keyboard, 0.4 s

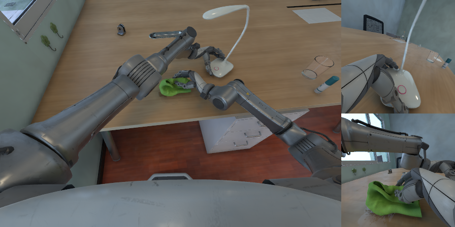R 29 500 467, -79 58 20, -6 -40 91, 2, tips 20 59 129, 25 82 135, 8 73 143, -12 68 133. L 250 500 602, 70 59 -41, -56 9 -82, 104, tips 8 14 130, 24 -110 132, 8 -125 127, -13 -128 123. Camera 526, 0 86 52, 100 0 0

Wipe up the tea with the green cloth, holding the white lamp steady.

R> a38 s1 x2 L> x8 thumb 1 3 1 index 0 3 4 middle 0 6 6
